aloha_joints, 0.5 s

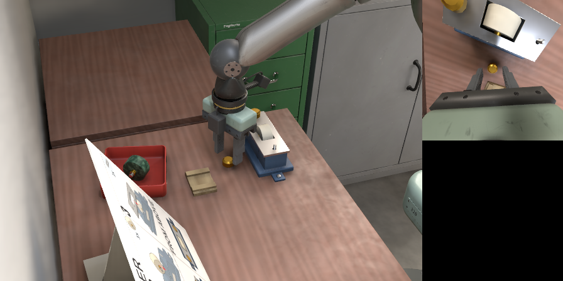R joints 38 27 22 100 -12 55 -39, 520 -183 36, 0 0 -100, -46 89 0, 44. Torso joints 362. Camera 807 679 774, -22 -76 -61, -96 28 0
[0.666, 0.476, 0.392, 1.743, -0.213, 0.966, -0.673, 0.40, 0.362]

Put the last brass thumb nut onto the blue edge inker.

[0.656, 0.506, 0.380, 1.765, -0.227, 0.914, -0.661, 0.40, 0.362]
